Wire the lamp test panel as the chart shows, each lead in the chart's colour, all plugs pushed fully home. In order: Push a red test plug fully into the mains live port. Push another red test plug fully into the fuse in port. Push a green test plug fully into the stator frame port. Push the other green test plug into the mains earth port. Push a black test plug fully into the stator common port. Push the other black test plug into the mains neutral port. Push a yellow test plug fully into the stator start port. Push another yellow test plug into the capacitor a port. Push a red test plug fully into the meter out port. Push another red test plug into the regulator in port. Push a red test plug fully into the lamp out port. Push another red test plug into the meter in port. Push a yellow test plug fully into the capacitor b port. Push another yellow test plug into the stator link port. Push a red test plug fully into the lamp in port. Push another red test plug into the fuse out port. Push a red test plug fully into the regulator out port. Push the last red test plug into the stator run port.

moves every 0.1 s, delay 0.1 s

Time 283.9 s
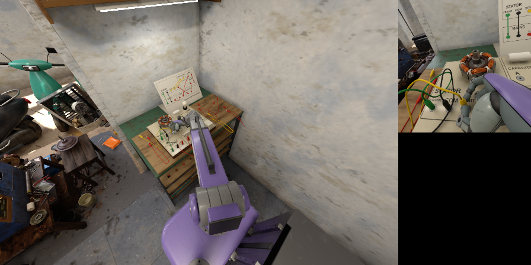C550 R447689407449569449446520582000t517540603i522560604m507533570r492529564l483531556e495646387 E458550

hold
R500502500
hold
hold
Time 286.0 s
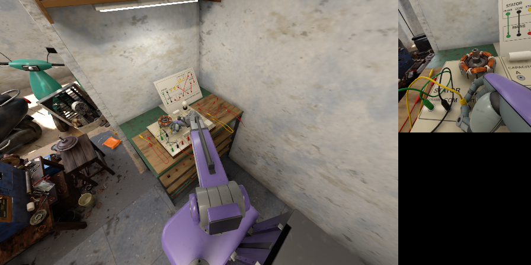C550 R447690407449569449446520582000t518540603i520560604m507533570r492529564l483531556e495646387 E458550

Rt500499500i501501500r499500500l501500500
R500500499t501499501i501501500r500501500l500500501
Rt501496501i501503500m500500501r500500501
Rt500495500i500504501l500500501
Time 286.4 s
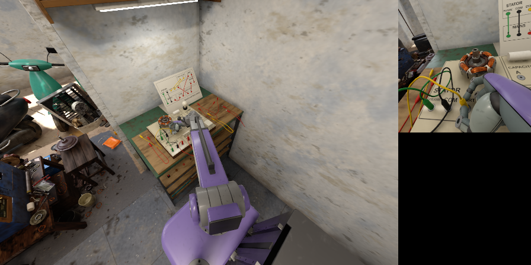C550 R447690407449569449446520582000t518538604i523562604m507533570r492529565l483531556e495647387 E458550

Rt500497499
Rt500497500i498501500m500501507r500500503l500500502
Rt499498500i497499500m500502511r500501506l500499506
Rt499498500i497499500m500502511l500500510
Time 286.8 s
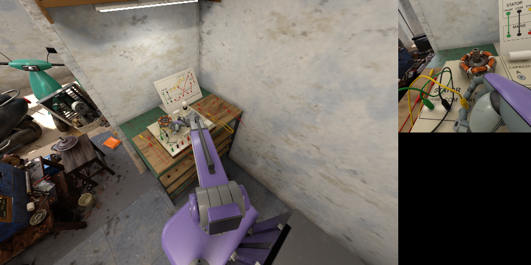C550 R447690407449569449446520582000t518534604i522566605m507533572r492529566l483531557e495647387 E458550

Rm499503508r499502508l500501507
Rt500499500i499500500m499502506r499502506l500501504
Ri499500500r500501503l500501502
Rr500501502l500501505
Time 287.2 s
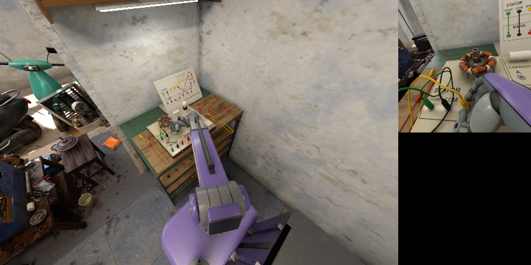C550 R447690407449569449446520582004t518532604i519565605m506536586r491531576l482531566e495647387 E458550

R500497500502501502500
R499494500506501506500l500501502
R498492500509500510500l500501502
R497491500510500511500
R498492500508501509500l500500501
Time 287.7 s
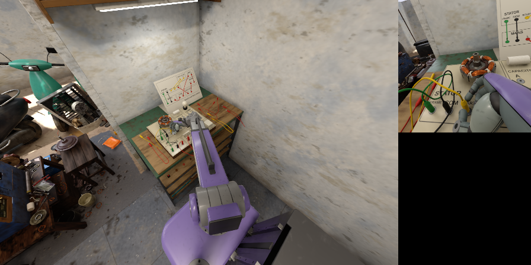C550 R446688408444569454446511583004t518532604i518565605m506536586r491532578l482532569e496648384 E458550

R499496500504501505500
hold
hold
Rt500503500i500497500
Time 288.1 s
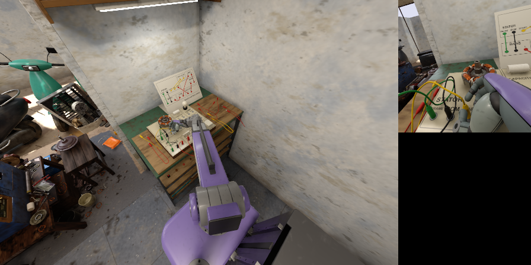C550 R445687408438567460446500584004t518532604i518565605m506536586r491532578l482532570e498649382 E458550

Rt500505500i500496499
Ri500495499
Ri501495499
Ri501496499
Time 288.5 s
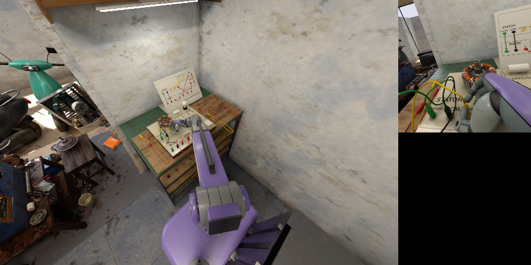C550 R445687408438567460446500584000t518536604i519561604m506536586r491532578l482532570e498649382 E458550

Rt500501500i501496499
Rt500500499i500498499
Rt501505496i501494497m501499496r500499496l501499497
Rt501509494i501492495m501498496l502499496
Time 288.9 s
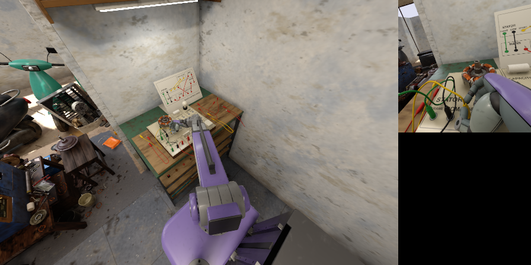C550 R445687408438567460446500584000t518536604i519558604m506536586r491532578l482532570e498649382 E458550

Rm500498496r500499496
Rt501512494i502490494m500498496r500499496l502500496
Rm500498496r500499496l501499496
Rt500513493i502489494m500499496r500499496l501499496
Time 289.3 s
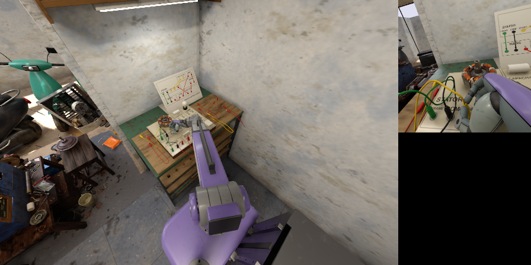C550 R445687408438567460446500584000t519537604i520556603m507533581r492530573l483531564e498649382 E458550

Rt500514491m500499496r500499496l501499496
Rt501515490i502487491m500499496r500499496
Rt501517488i502485489m500499496r500499496l500500498
R500500500t501519487i503484488m500499496r500499496l500501498
